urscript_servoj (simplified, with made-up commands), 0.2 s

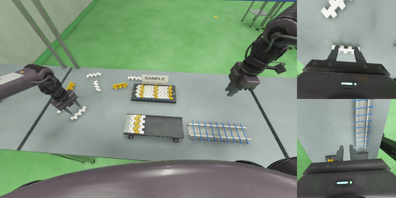R joints 146 69 -146 108 -83 16 41, 422 -399 247, 0 0 -100, -99 17 0, 19. L joints 86 55 -112 72 -65 5 160, 517 411 45, 0 0 -100, 78 -62 0, 50. Torso joints 806. Base. Camera 127 -6 666, 56 -5 -83, -8 -100 0
right: servoj([2.5498, 1.2005, -2.5401, 1.8833, -1.4558, 0.2796, 0.7113])
right: rq_move(211)
left: servoj([1.5057, 0.9611, -1.9560, 1.2647, -1.1383, 0.0956, 2.7998])
left: rq_move(140)
set_torso([0.806])
set_base([0.000, 0.000, 0.0000])

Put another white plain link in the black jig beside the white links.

left: servoj([1.4636, 0.9433, -1.9554, 1.2347, -1.1027, 0.0933, 2.7937])
